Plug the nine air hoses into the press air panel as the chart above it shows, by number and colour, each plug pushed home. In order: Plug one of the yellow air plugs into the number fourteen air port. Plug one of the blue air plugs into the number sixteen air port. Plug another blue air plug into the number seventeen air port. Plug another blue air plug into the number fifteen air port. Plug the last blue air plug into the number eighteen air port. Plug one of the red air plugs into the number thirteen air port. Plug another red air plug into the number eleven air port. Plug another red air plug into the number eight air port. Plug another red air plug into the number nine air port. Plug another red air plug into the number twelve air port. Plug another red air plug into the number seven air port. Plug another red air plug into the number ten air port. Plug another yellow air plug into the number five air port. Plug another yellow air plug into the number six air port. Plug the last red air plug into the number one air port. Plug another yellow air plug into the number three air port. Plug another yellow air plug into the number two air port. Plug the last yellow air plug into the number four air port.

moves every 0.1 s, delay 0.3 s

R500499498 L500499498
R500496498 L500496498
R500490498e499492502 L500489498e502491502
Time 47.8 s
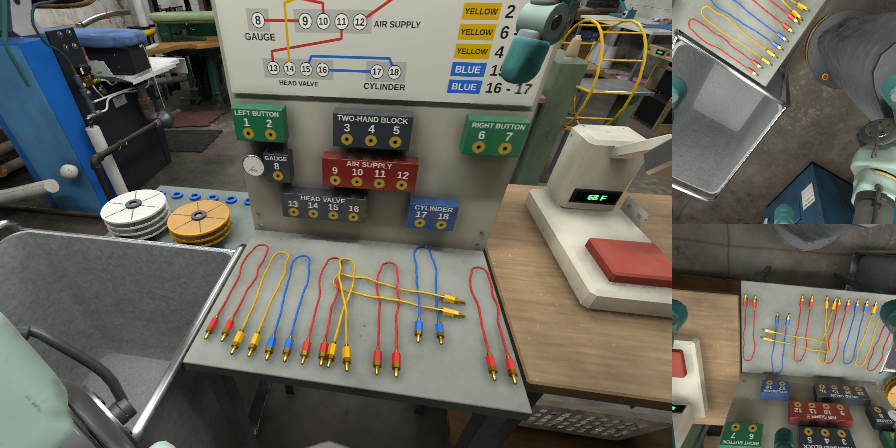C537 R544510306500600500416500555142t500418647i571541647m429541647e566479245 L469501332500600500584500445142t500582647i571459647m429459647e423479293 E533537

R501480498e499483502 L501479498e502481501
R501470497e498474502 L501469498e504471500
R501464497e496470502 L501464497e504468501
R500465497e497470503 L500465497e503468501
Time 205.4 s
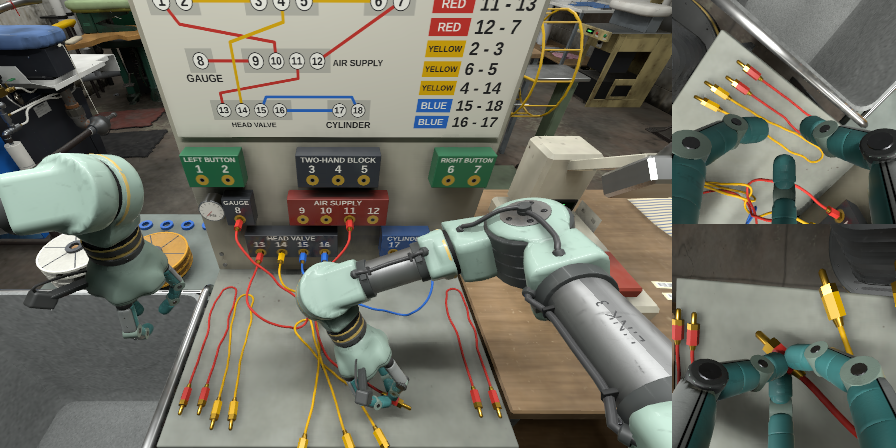C540 R523647311545586476421551534003t500495643i511503646m489503646e561570321 L429609323487599505407486535027t500522647i518489646m482490646e374552288 E500540

R462441554515440520500
R461448553519439516500e503524497
R461457551522439511500e498540495
R462466549526440507500
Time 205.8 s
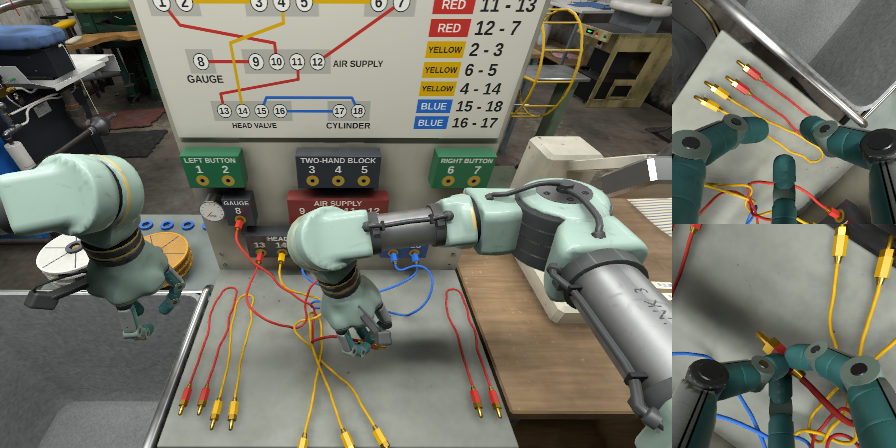C540 R512629327527596500404527491002t500495643i511503646m489503646e566564322 L429610323487599505407486535027t500522647i518489646m482490646e374552288 E500540

R463475547529443503500
R465484544532447499500
R468491542532452497500e491552485
R473498540529461496500e496539487
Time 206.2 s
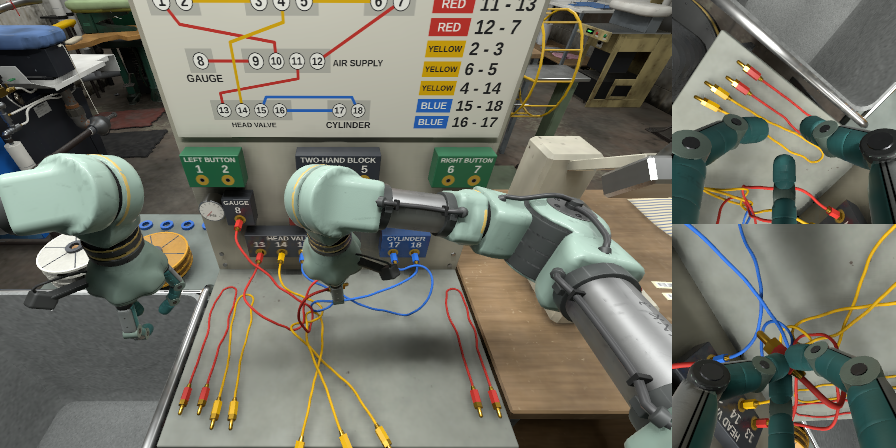C540 R499614344502596529424521438002t500496643i511503646m489503646e566572321 L429609323487599505407486535027t500522647i518489646m482490646e374552288 E500540

R479502539524470496500
R487505534516481498500
R493505527
R497503516504495500500
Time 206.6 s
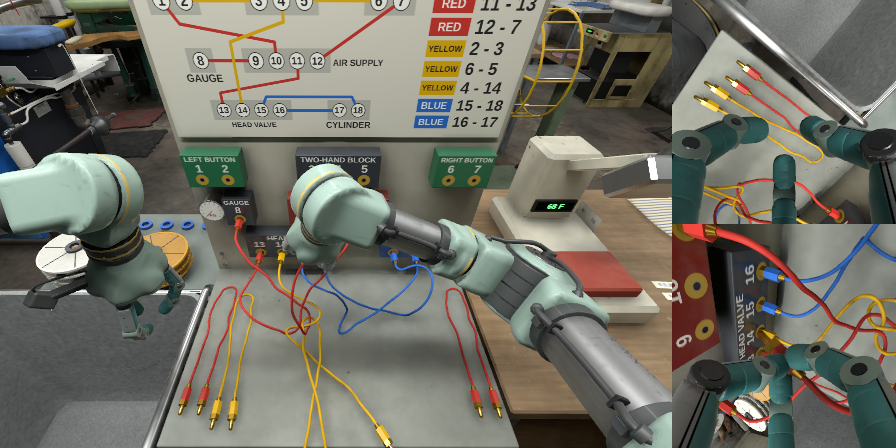C540 R489610357483584551460541418002t500496643i511503646m489503646e563588316 L429609323487599505407486535027t500522647i518489646m482490646e374552287 E500540

hold
hold
hold
hold
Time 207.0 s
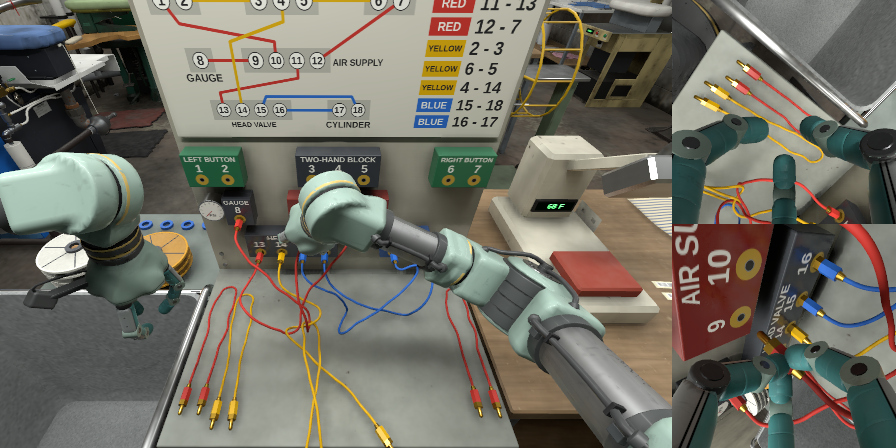C540 R484611368473575560479556420002t500496643i511503646m489503646e563591315 L429609323487599505407486535027t500522647i518489646m482490646e374552287 E500540

hold
R501499504500502500500
R500499509
R500499513
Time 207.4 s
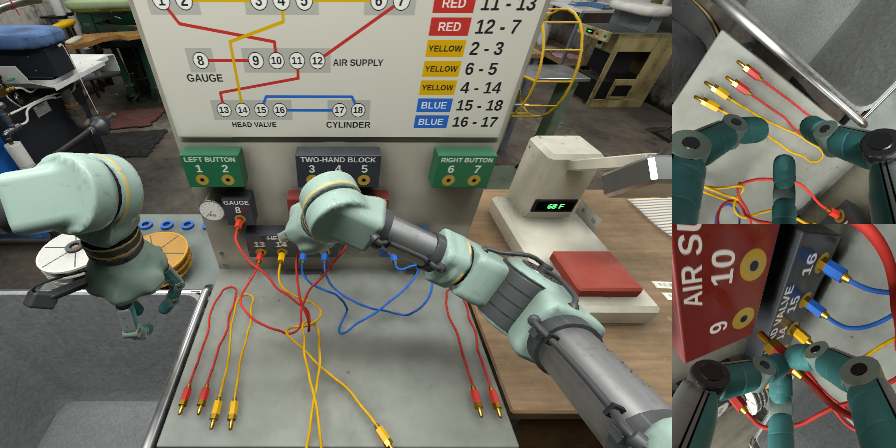C540 R484611369473575560479557420002t500496643i511503646m489503646e563591315 L429609323487599505407486535027t500522647i518489646m482490646e374552288 E500540

R500498514
R502497515500501501500
R502497515
R503497514
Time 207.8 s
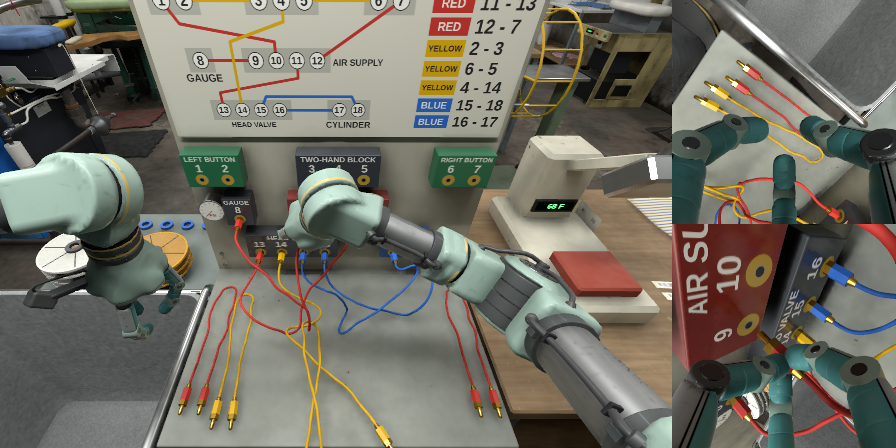C540 R484611372474575560478556420002t500496643i511503646m489503646e562591315 L429609323487599505407486535027t500522647i518489646m482490646e374552287 E500540

R502498512
R502498510
Rt500506496
hold
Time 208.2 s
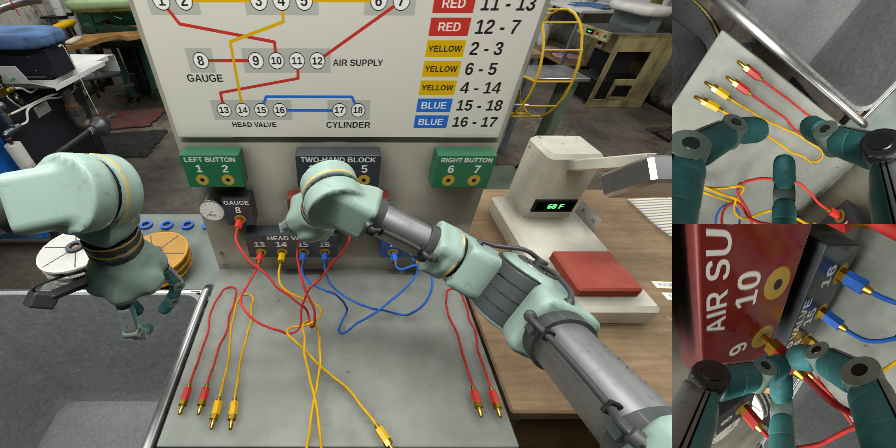C540 R484611376474575560477556420001t500497642i511504646m489504646e561590316 L429609323487599505407486535027t500522647i518489646m482490646e374552288 E500540

hold
R503499502507503500500t500508495i477489484m522489484
R503499501514505499500t500515489i469484473m531484473
R503499500521507499500t500516488i467483472m532483472
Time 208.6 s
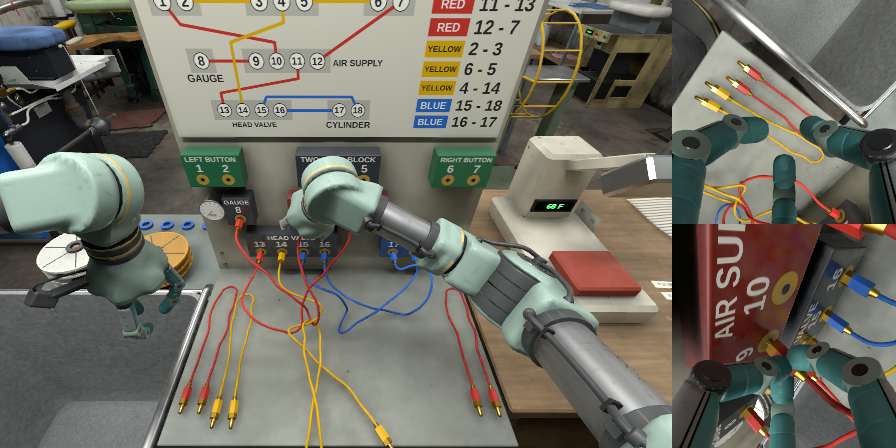C540 R484611378474575560477556420001t500498642i511504646m490505646e561589317 L429609323487599505407486535027t500522647i518489646m482490646e374552288 E500540

R503499500525509500500i467483471m532483471
R504498502525509500500t500513490
R504497505523508500500
R504496509
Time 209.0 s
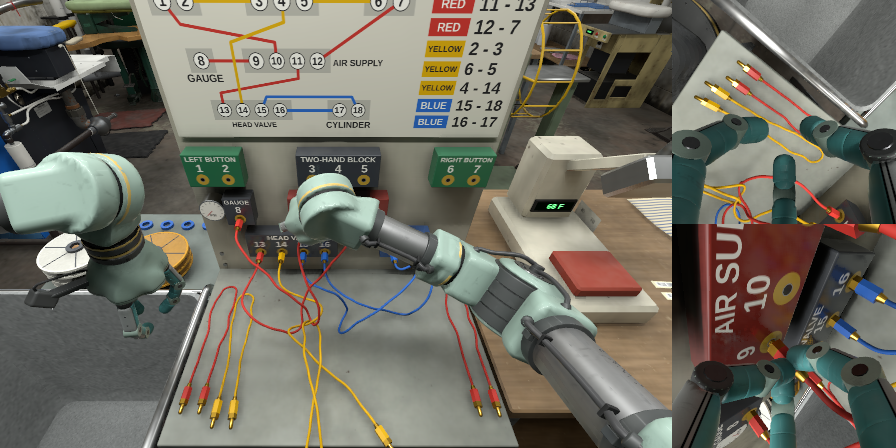C540 R484611378477568570475565429000t500501640i511505646m490505646e561592316 L429609323487599505407486535027t500522647i518489646m482490646e375552288 E500540

R504495512
R505494514504502501500
R505494512501500501500
R505493512500500501500
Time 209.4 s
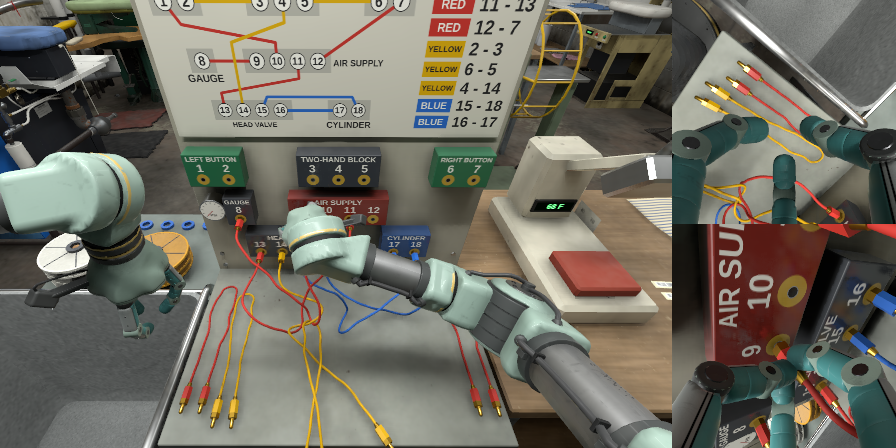C540 R484611379482552583471578445001t500502639i511505646m490505646e561598313 L429609323487599505407486535027t500522647i518489646m482490646e375552289 E500540

R505494512500500500500t500510492
R505494511
hold
R505494509502502500500
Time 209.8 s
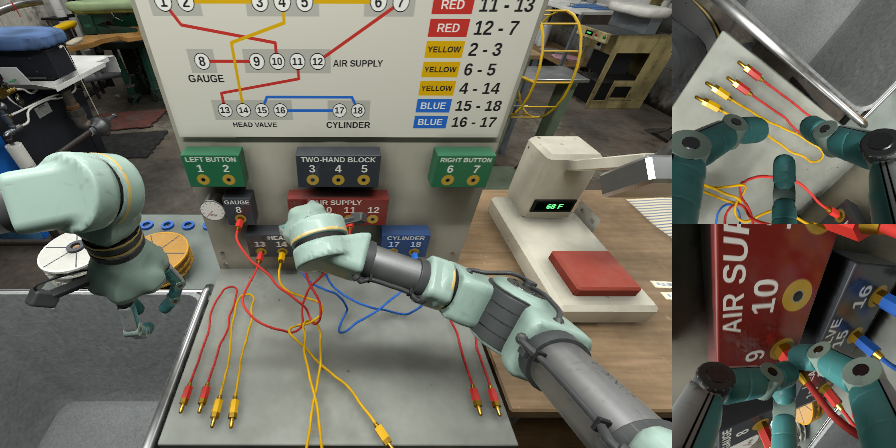C540 R484611380481553583471577444003t500504638i512505646m490506646e561598314 L429609323487599505407486535027t500522647i518489646m482490646e375552289 E500540

Rt500508494
hold
hold
R503497502i467482471m532481471
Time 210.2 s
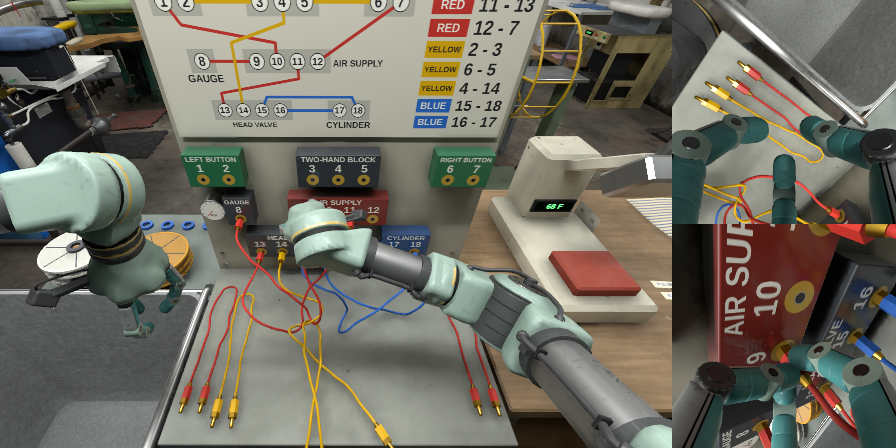C540 R484611381481554582471577443004t500504637i512506646m490507646e561597314 L429609324487599505407486535027t500522647i518489646m482490646e375552289 E500540

R501499497t500500499i475486480m524485480
R501499495t500486506i492496494m507495494
Rt500476509i505504500m494503500
R502496493t500478509i507507501m492506501
R502495487i508508502m491507502
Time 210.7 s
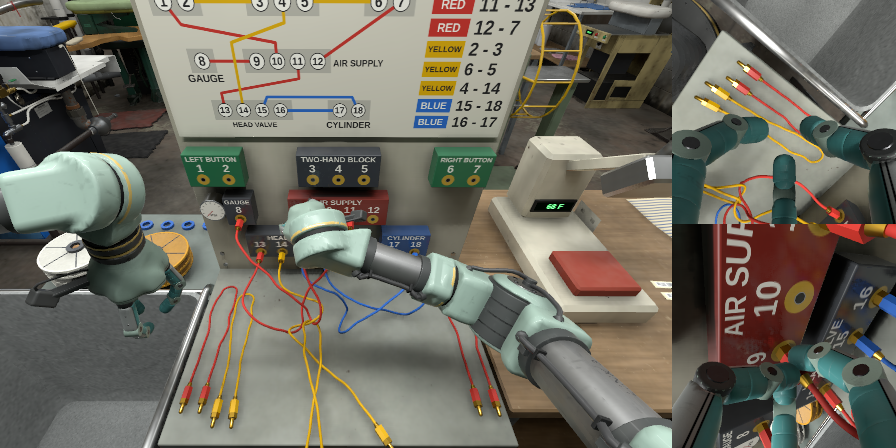C540 R484611380481554582471577443003t500504637i512505646m490506646e561597313 L429609323487599505407486535027t500522647i518489646m482490646e375552289 E500540

R503491476499501502500i505504501m495504501
R506488467496504505500i502501500m499501500
R516486459489510512500t500499500i500499500
R527487455481517519500
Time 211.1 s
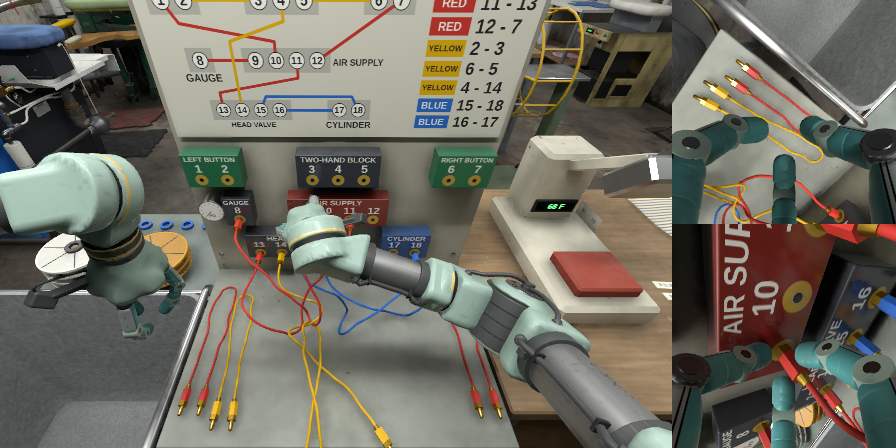C540 R484611378482552583470578445024t500480646i517510646m482510646e561598312 L429609322487599505407486535027t500522647i518489646m482490646e374552287 E500540

R538489456474524526500
R544493458470529529500
R544497463470531528500
R540500469474529524500e506504496
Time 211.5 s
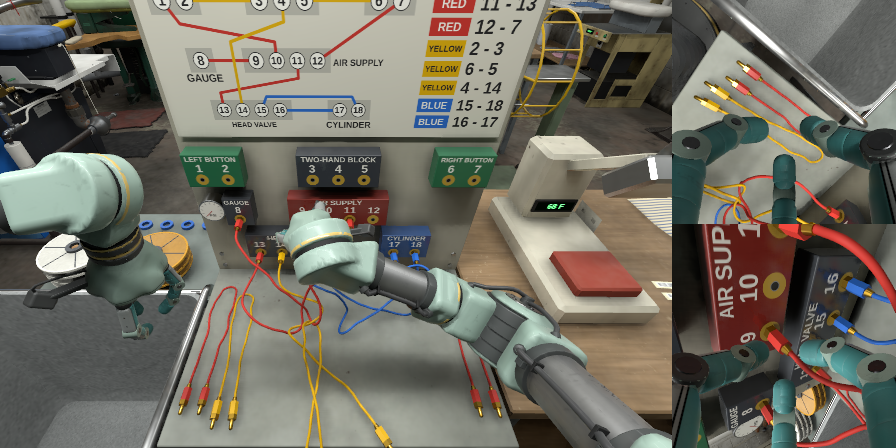C540 R488607367483558580459569441028t500479647i519511647m481511646e560604309 L429609323487599505407486534027t500522647i518489646m482490646e374552288 E500540

R535501475477527520500e536476514
R534502478479527517500e561454524
R539506475475532518500e578434526
R548511470470540519500e584424519
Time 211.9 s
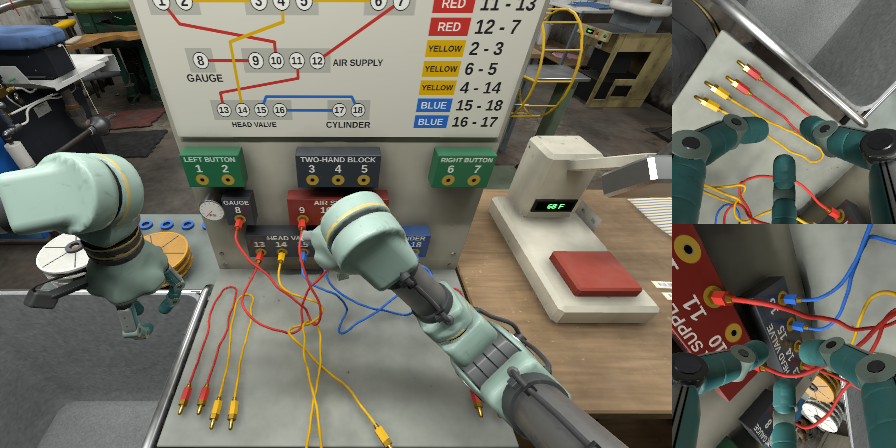C540 R500607355485575564425534443027t500478647i519510647m481511646e556613303 L429609323487599505407486535027t500522647i518489646m482490646e374552288 E500540

R554516466465548519500
R558520465463553518500
R559526466463557515500
R560530467463559511500e552482479
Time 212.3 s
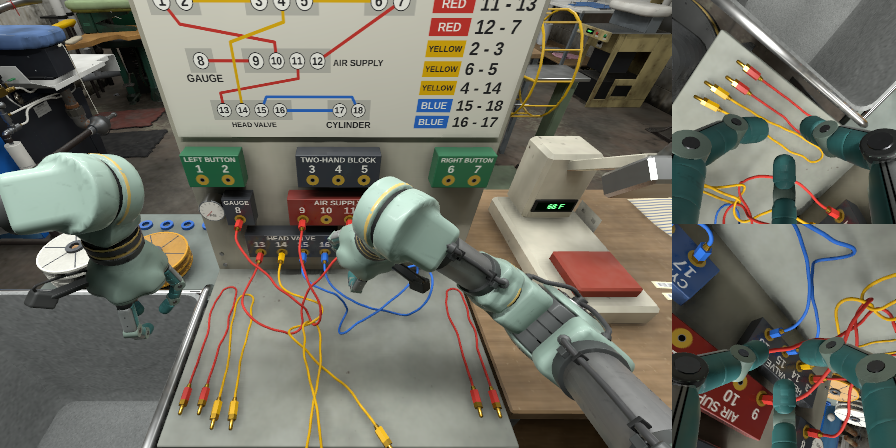C540 R511609348487586550407506464027t500478647i519510647m481511646e577596310 L429609323487599505407486535027t500522647i518489646m482490646e374552288 E500540

R560536470464560505500e547490476
R559540472465559501500e540495476
R557545474466559495500e533498478
R557548476467558491500e527500480
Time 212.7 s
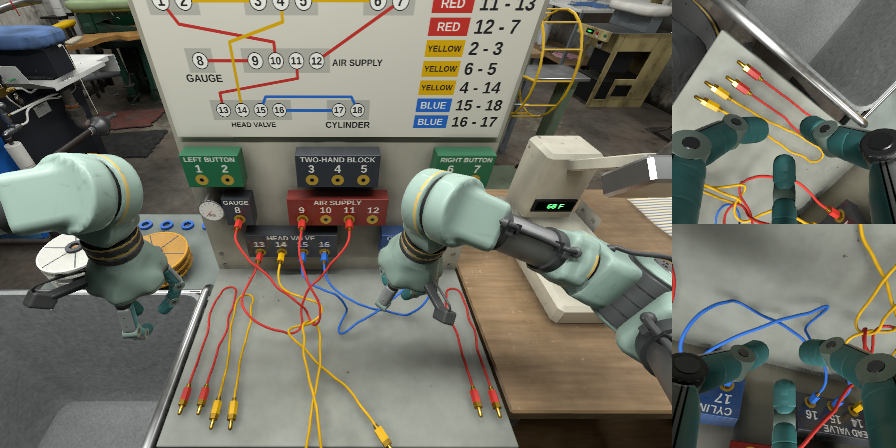C540 R528617337491597520403486522027t500478647i519510647m481511646e597583308 L429609323487599505407486535027t500522647i518489646m482490646e374552288 E500540

R556553478468557486500e520504483
R556556480469556482500e513507486
R550553482473549481500
R542546486478540482500
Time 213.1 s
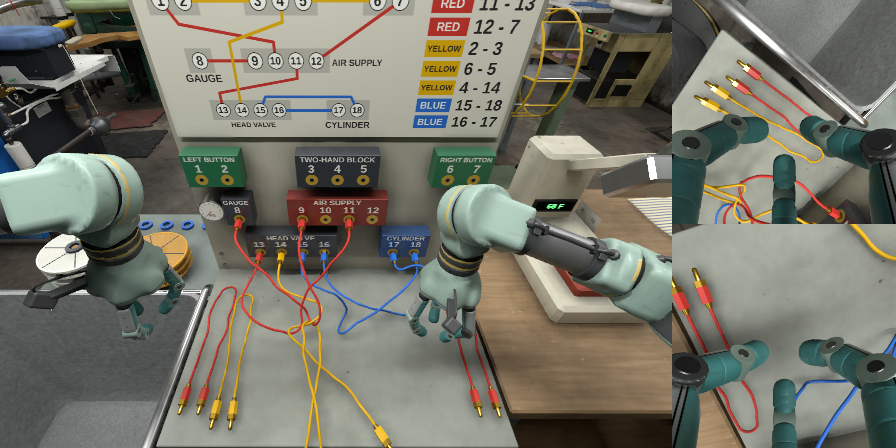C540 R545631328495599488436507577027t500478647i519510647m481511646e609582300 L429609323487599505407486535027t500522647i518489646m482490646e374552288 E500540

R528531490485527487500
R516517494
hold
hold
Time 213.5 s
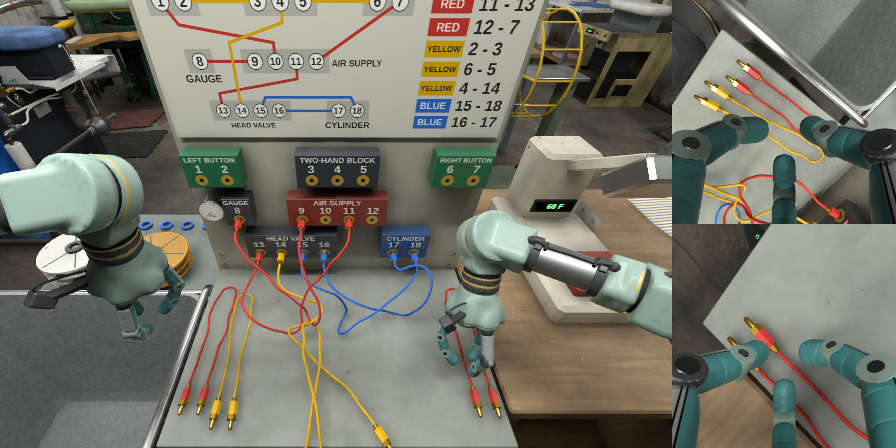C540 R561647322498591459488540591027t500478647i519510647m481511646e612584296 L429609323487599505407486535027t500522647i518489646m482490646e374552288 E500540

hold
hold
R501503491494499500500t500501500i498499500m501499500
R501508483489499500500t500505498i493496497m506496498
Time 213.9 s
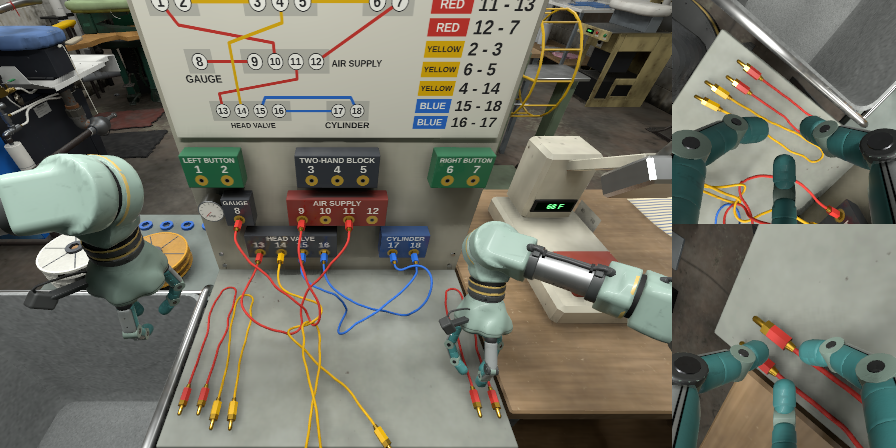C540 R565652320498588453503547588027t500478647i519510647m481511646e612585296 L429610323487599505407486535027t500522647i518489646m482490646e374552288 E500540

R501513481487499500500t500502500i498499500m502499500
R500516484490500500500t500504499i495497498m505497498
R501517490494500500500t500499501i502502501m499501501
R501516494
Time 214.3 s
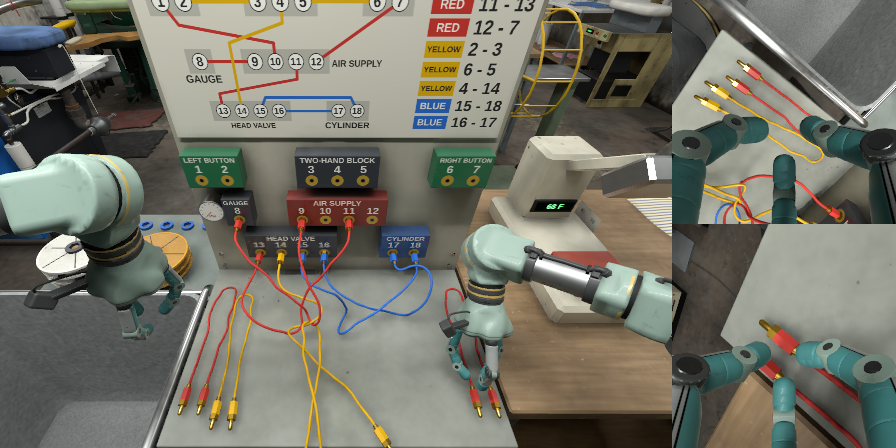C540 R566653317499585447502553585020t500481646i515508645m484509646e612585296 L429609323487599505407486535027t500522647i518489646m482490646e374552288 E500540

R501513497i503502501
R500510499
R500506499
R500503499m499500500
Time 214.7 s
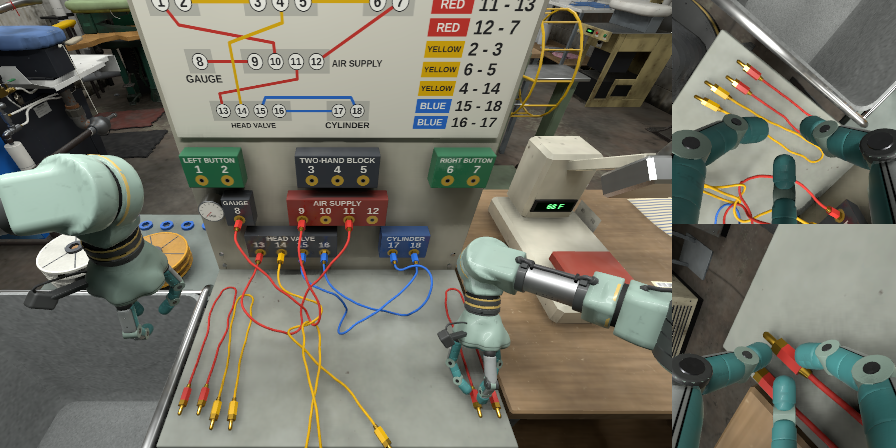C540 R566658314499581441502559581021t500481646i516509646m484509646e610588297 L429610323487599505407486535027t500522647i518489646m482490646e374552287 E500540

R500502499
Rm499502501
Ri501502501
Rt500504500i498501501m502501501
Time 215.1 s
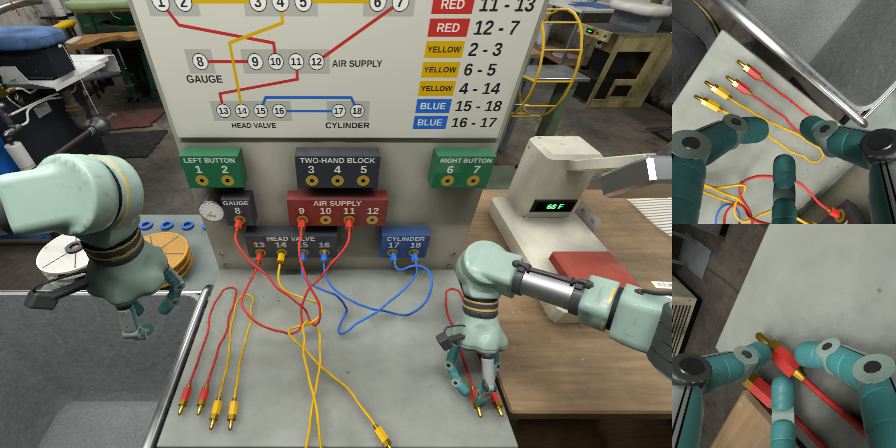C540 R566660315499581442502559581021t500481647i516508646m484508646e609590297 L429610323487599505407486535027t500522647i518489646m482490646e374552288 E500540

Rt500505500i497500501m503500501
Rt500505500i497500501m504500501
Rt500505500i501502501m502501501
R501501497t500501500i499501500m502502500
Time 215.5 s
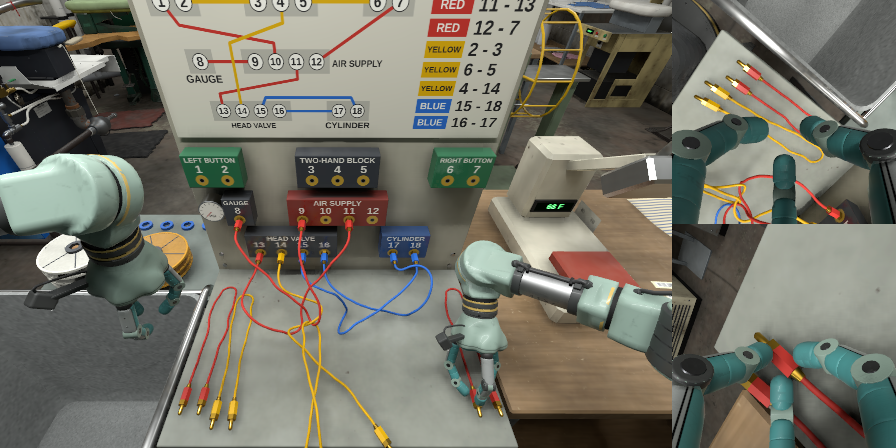C540 R566660315499581442502558581018t500483647i515507646m484507646e609590297 L429610323487599505407486535027t500522647i518489646m482490646e374552288 E500540

Rt500506497i492497497m509498496
Rt500506497m509497496
hold
R501500498
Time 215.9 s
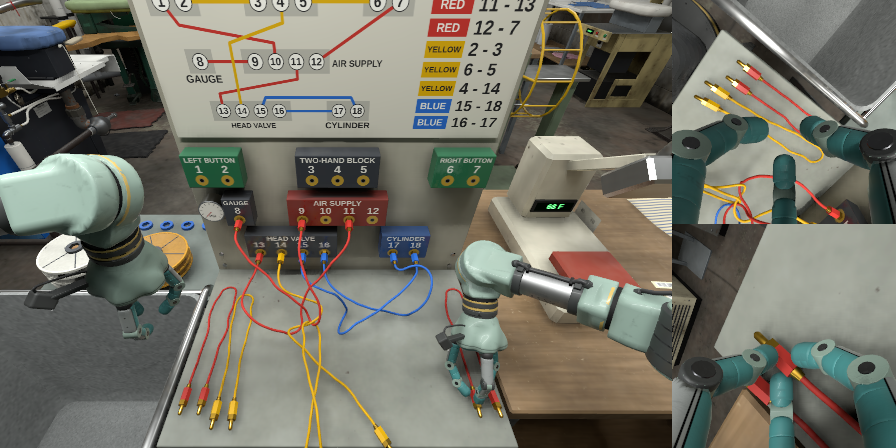C540 R566660315499581442502558581014t500486647i514506646m486506647e609590297 L429610323487599505407486535027t500522647i518489646m482490646e374552288 E500540

R501497498
R501492498
R501486498
R500481498
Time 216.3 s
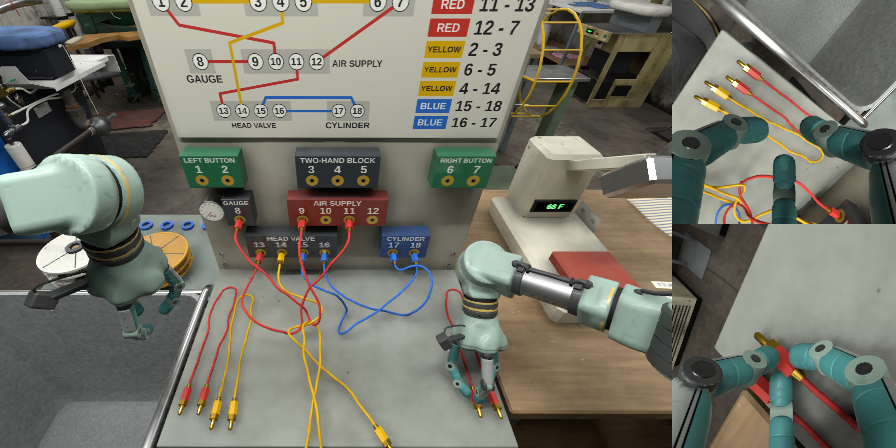C540 R566660315499581441502559581011t500487646i513505646m487505646e609590297 L429610323487599505407486535027t500522647i518489646m482490646e374552288 E500540

R500484498t500501499i494499497
R500489499t500502499i493498497m507498497
Rt500503499i492497496m508498496
Rt500503499i491497496m510497496
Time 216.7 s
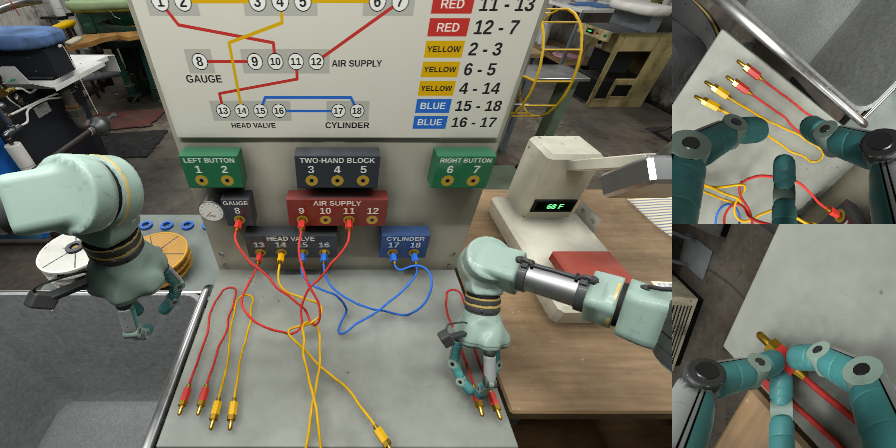C540 R566657314499581442502559581005t500492644i511504645m489504645e610588297 L429609323487599505407486535027t500522647i518489646m482490646e374552287 E500540

Ri490497495m511497495
Rt500503498i488496494m512496494
R499496500501498501500t500504498i487495493m513496493
R495488504503493504500t500505497i486495492m514495492
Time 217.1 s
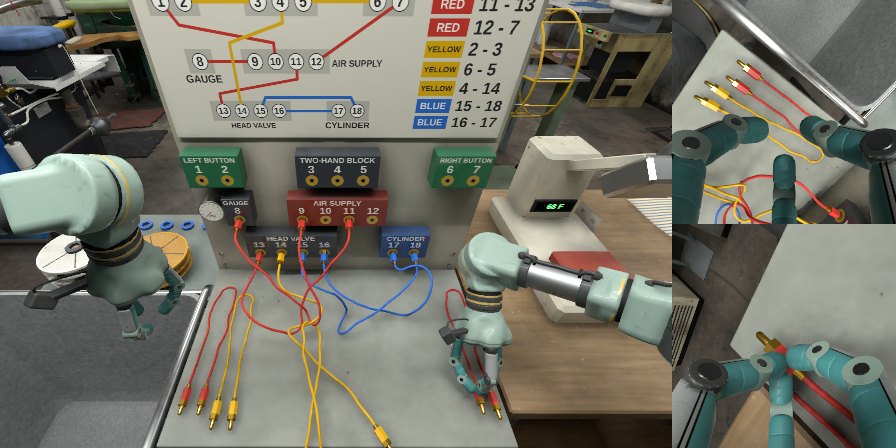C540 R566655314499581441502559581004t500494644i511504645m489504645e610586297 L429609323487599505407486535027t500522647i518489646m482490646e374552288 E500540

R489478510507485509500t500505497i485494492
R480464519513473515500t500506497i484494491m516494491
R472455527518462521500t500506496i484493490m517494490
R467449532521453523500t500507496i483493489m518493489
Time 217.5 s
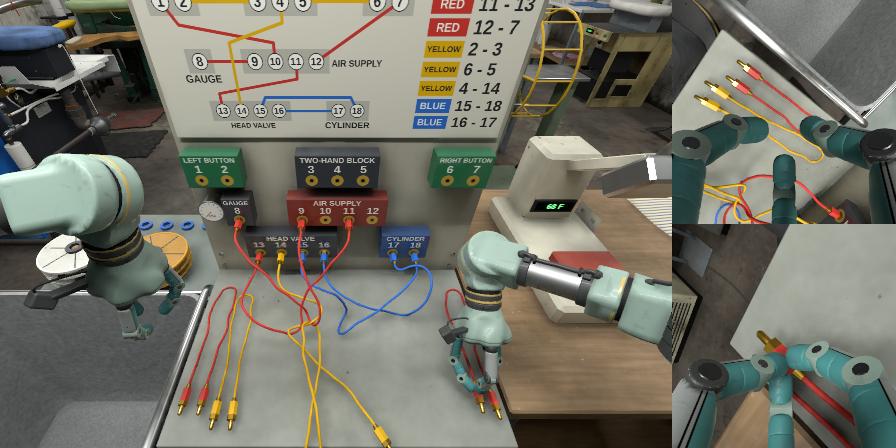C540 R565654315499582442498557582003t500495643i511504645m489503645e610586297 L429609323487599505407486535027t500522647i518489646m482490646e374552288 E500540

R465449534522448523500i482492488m518493488e485493514
R465451534523444521500t500507496e481497515
R465453534524442518500e478501515
R465456533524440514500e475503516
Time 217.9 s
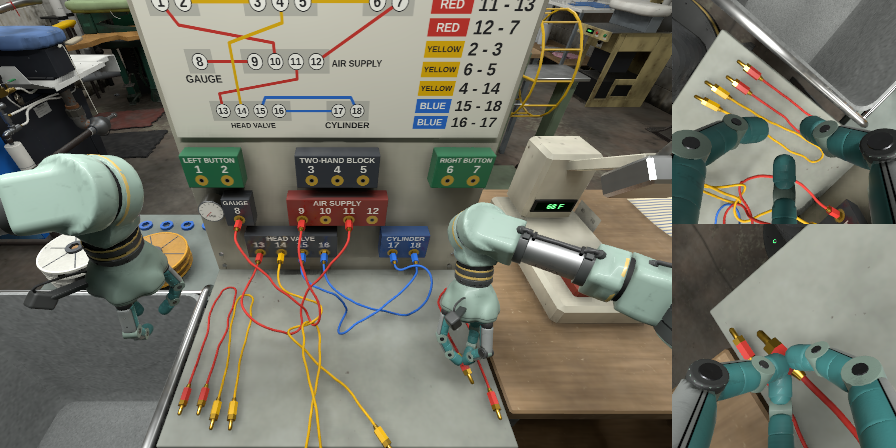C540 R557641324500591458456538582002t500496642i511504645m489503645e609582300 L429609323487599505407486535027t500522647i518489646m482490646e374552288 E500540

R466459532524439510500e474502516
R468463530524439506500e474500516
R469467529524439502500e476499514
R470470527524439498500e476500513
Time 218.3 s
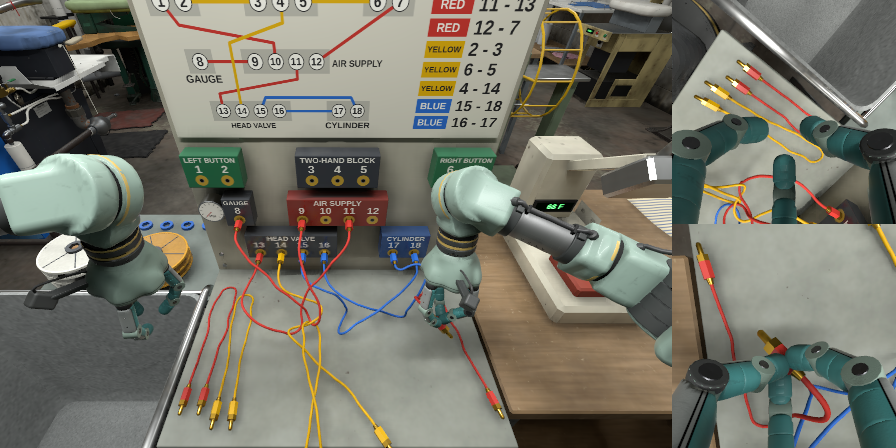C540 R546628335501598483411508545002t500496642i511504645m489503645e604581304 L429610323487599505407486535027t500522647i518489646m482490646e374552287 E500540

R470473526524438494500e476501512
R471476525524438490500e477504510
R472480524524439486500e476509508
R473483522524440481500e479511506
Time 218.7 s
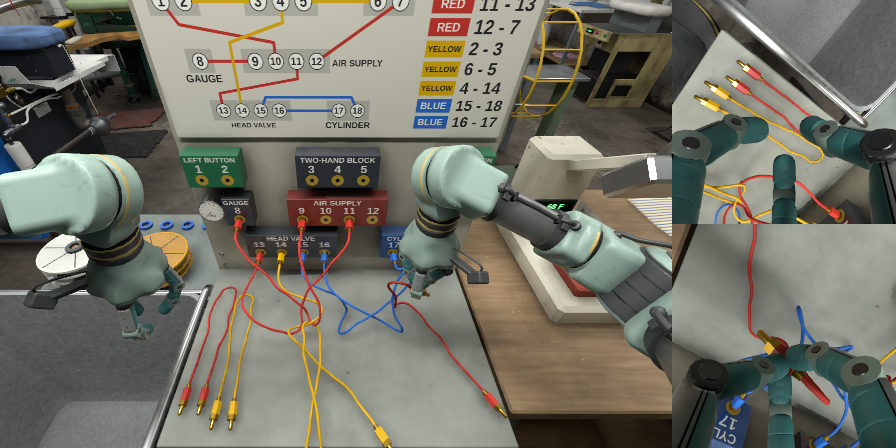C540 R537618345501600508402502483002t500496642i511503645m489503645e596581309 L429609323487599505407486535027t500522647i518489646m482490646e374552287 E500540

R475487521524442478500e477517504
R476490520524444475500
R478494521522449474500
R483498523519459477500
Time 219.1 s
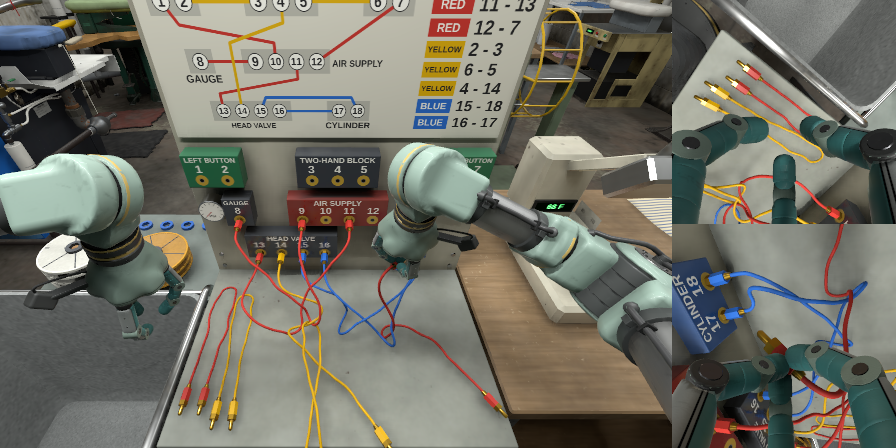C540 R528612354501594534433526430002t500496642i511503645m489503645e590582312 L429610323487599505407486535027t500522647i518489646m482490646e374552287 E500540

R488501525514470482500
R494503525509482488500
R497503522505490494500
R499502514
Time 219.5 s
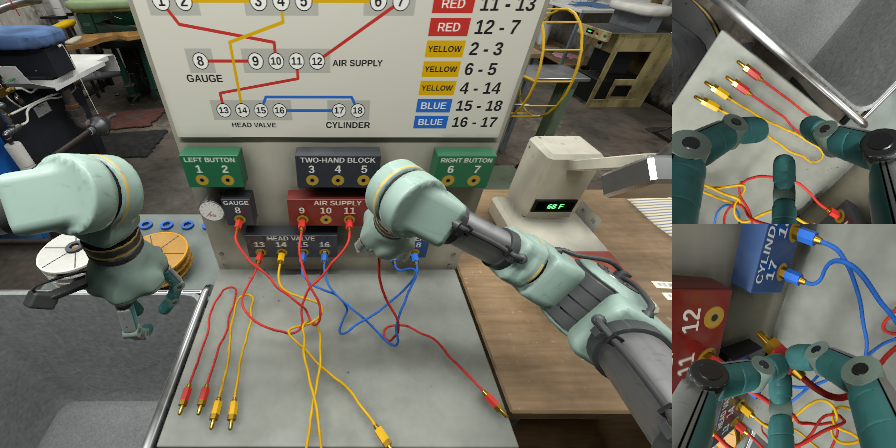C540 R522610362501584555485554417002t500496642i511503645m489503645e583589312 L429609323487599505407486535027t500522647i518489646m482490646e374552287 E500540

hold
hold
R501499499501500500500
hold
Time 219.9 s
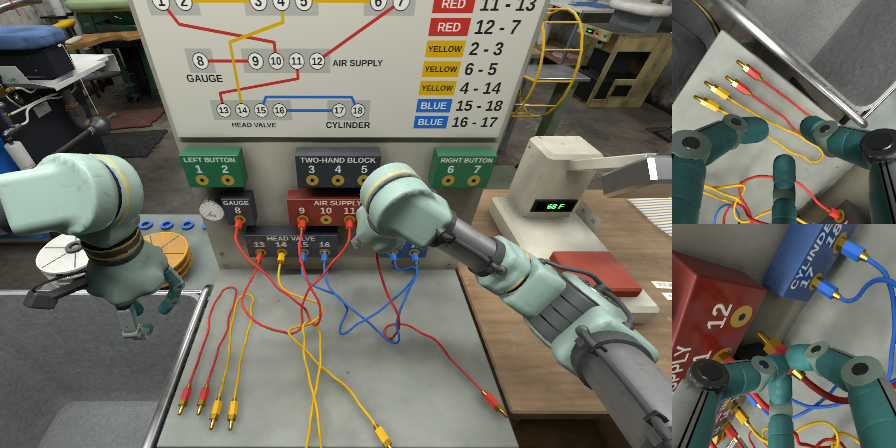C540 R520611369500580560499560420002t500496642i511503645m489503645e579595310 L429609323487599505407486535027t500522647i518489646m482490646e374552287 E500540

hold
hold
R502499503501499500500
R502499508501498500500
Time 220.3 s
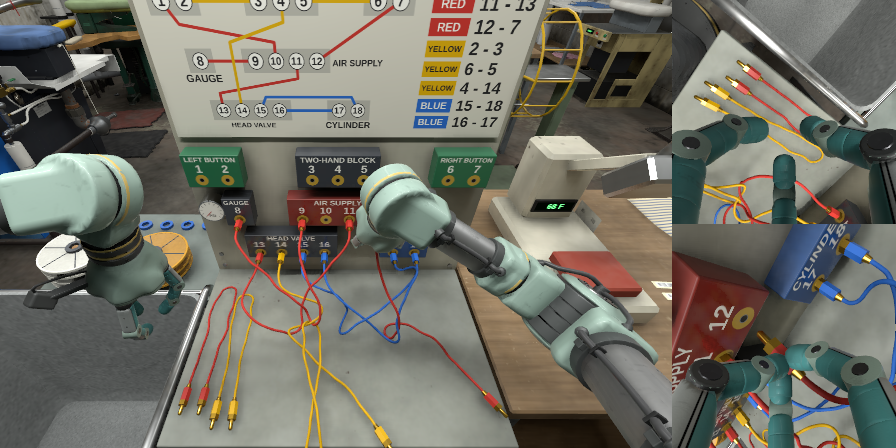C540 R520611369500580560500560420002t500496642i511503645m489503645e579595310 L429609323487599505407486535027t500522647i518489646m482490646e374552287 E500540

R503499512e496504499
R502498514
R502498514
R501497515
R501497514
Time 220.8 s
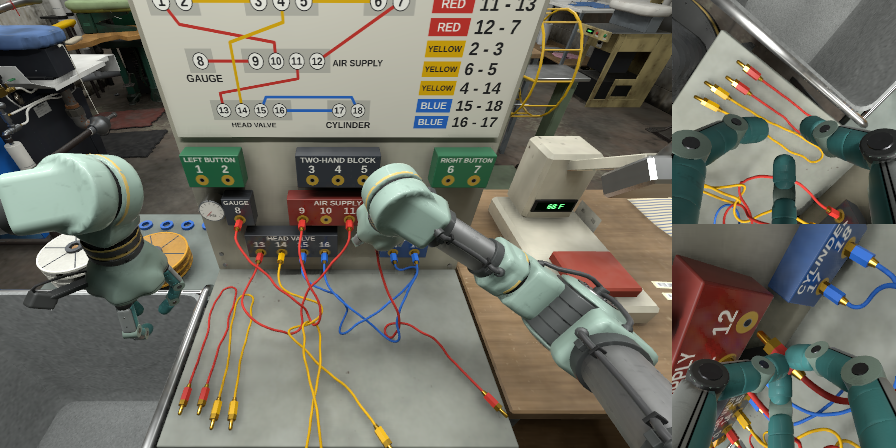C540 R520612371500579561501561421002t500496642i511503645m489503645e579595310 L429609323487599505407486535027t500522647i518489646m482490646e374552287 E500540

R502497512
R502497509
hold
hold
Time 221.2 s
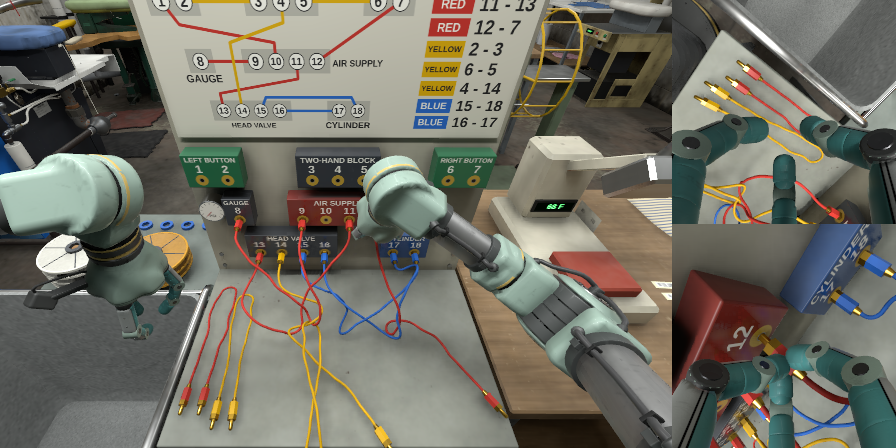C540 R520612376499580561501561420002t500497642i511504645m489504645e577595311 L429609323487599505407486535027t500522647i518489646m482490646e374552288 E500540

hold
R502499502
hold
hold
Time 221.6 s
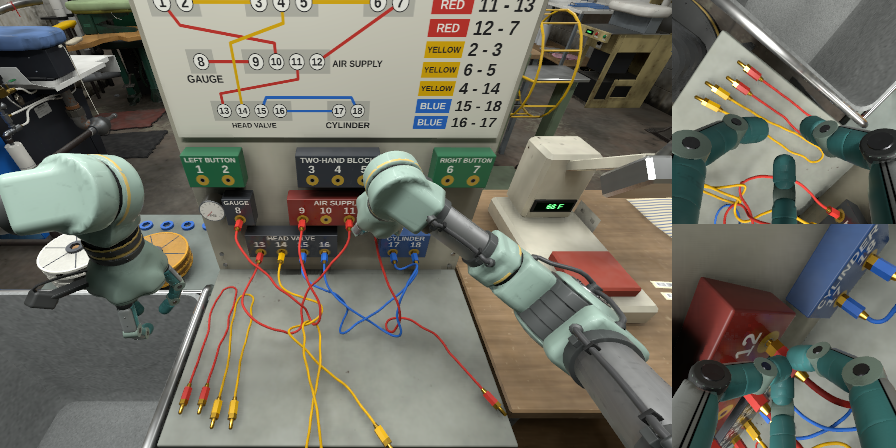C540 R520611378499580560501561420001t500498641i511505645m489505645e576595312 L429609323487599505407486535027t500522647i518489646m482490646e374552288 E500540

R502499501507501500500t500507496i478489485m522489485
R502500500514501500500t500514490i470484475m530484475
R502500500521501500500t500515489i469483473m531483473
R503500500526501500500i468483473
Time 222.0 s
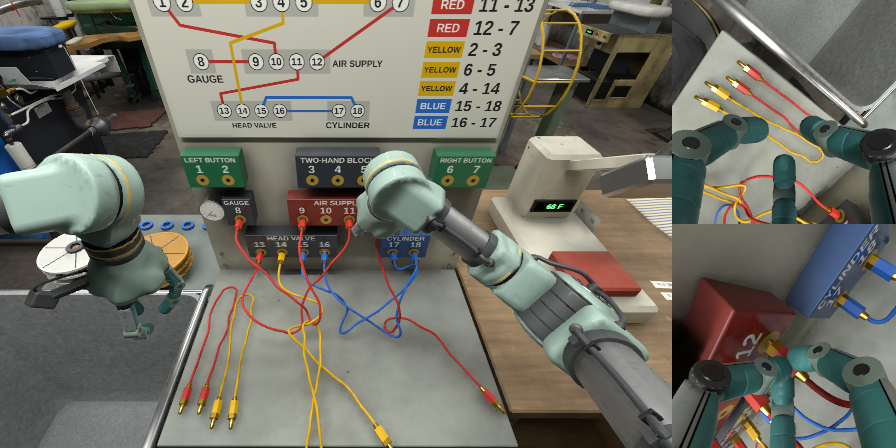C540 R520611378499580560501561420001t500498641i511505645m489505645e576595312 L429609323487599505407486535027t500522647i518489646m482490646e374552288 E500540

R503499502526501500500i468483472m532483472
R503498505524501500500
R503496508
R503496511
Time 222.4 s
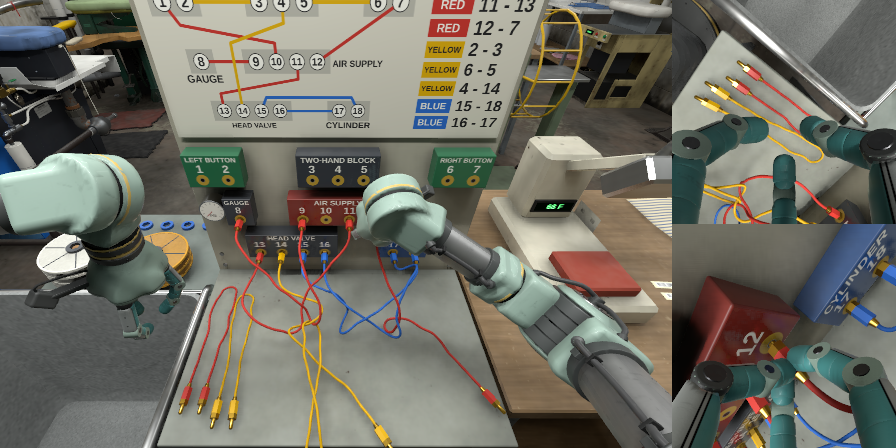C540 R520612378500569572501572431001t500501639i511505646m489505645e579600309 L429609323487599505407486535027t500522647i518489646m482490646e374552288 E500540

R503495513503500501500
R503495512500500500500
R504495511499501501500
R504495511500501500500
